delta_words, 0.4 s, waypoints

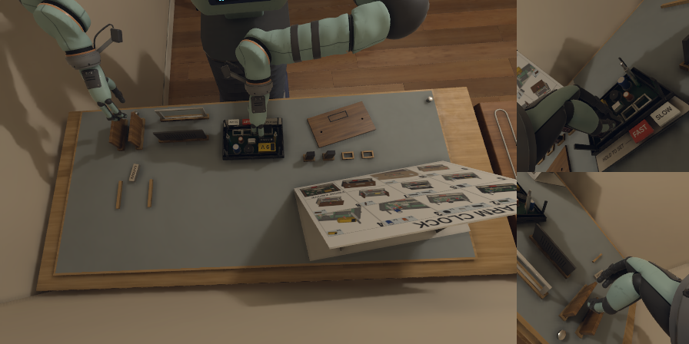R -381 546 328, 0 100 0, 14 0 -99, 32, tips 13 17 105, 18 61 106, 3 62 105. L -33 624 300, -2 100 1, -8 -1 100, 8, tips 13 -29 105, 19 -48 106, 4 -50 105. Base. Camera 682, -5 96 26, 100 5 0

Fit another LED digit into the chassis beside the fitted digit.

R right 0t501500500i500500500m500499500 L right 0 open 3t500502500i500498500m500498500 B500500500
